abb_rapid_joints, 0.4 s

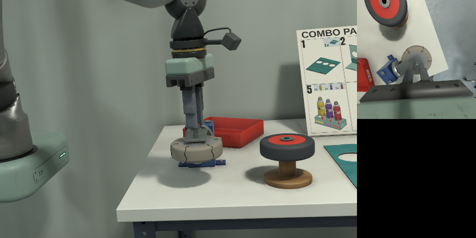R joints 64 45 69 99 -45 69 -142, 532 -161 126, 0 0 -100, -37 -93 0, 16. Torso joints 483. Camera 599 -936 304, -12 97 -22, 99 11 -8
MoveAbsJ [64.1,44.6,68.7,98.7,-44.7,68.7,-141.7], vmax, fine, tool0;
g_MoveTo 15.7;
Set_torso [483.3];

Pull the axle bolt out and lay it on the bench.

MoveAbsJ [64.2,41.5,71.0,93.9,-40.4,74.7,-143.2], vmax, fine, tool0;
g_MoveTo 0.0;
